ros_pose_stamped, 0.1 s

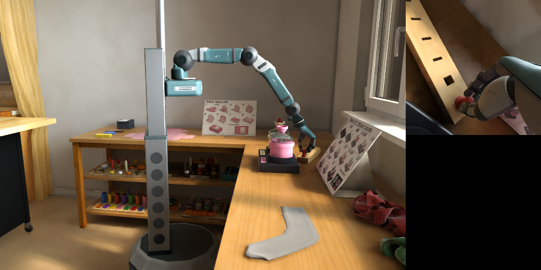R 689 -158 819, -17 5 -98, 95 -26 -18, 10, tips 15 30 125, 21 56 125, 4 54 126. Base. Camera -48 -1738 1224, 12 98 -19, 99 -12 -1
pose: {position: {x: 0.6892, y: -0.1583, z: 0.8194}, orientation: {x: -0.793, y: -0.603, z: 0.053, w: 0.070}}
gripper: {position: 0.0099}
thumb: {thumb_x: 0.0153, thumb_y: 0.0302, thumb_z: 0.1246}
index: {index_x: 0.0214, index_y: 0.0558, index_z: 0.1252}
middle: {middle_x: 0.0035, middle_y: 0.0543, middle_z: 0.1258}
base: {forward: 0.0000, left: 0.0000, turn_left: 0.000}

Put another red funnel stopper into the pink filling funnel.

pose: {position: {x: 0.6892, y: -0.1583, z: 0.8232}, orientation: {x: -0.793, y: -0.603, z: 0.053, w: 0.071}}
gripper: {position: 0.0000}
thumb: {thumb_x: 0.0162, thumb_y: 0.0404, thumb_z: 0.1217}
index: {index_x: 0.0203, index_y: 0.0488, index_z: 0.1234}
middle: {middle_x: 0.0041, middle_y: 0.0539, middle_z: 0.1248}
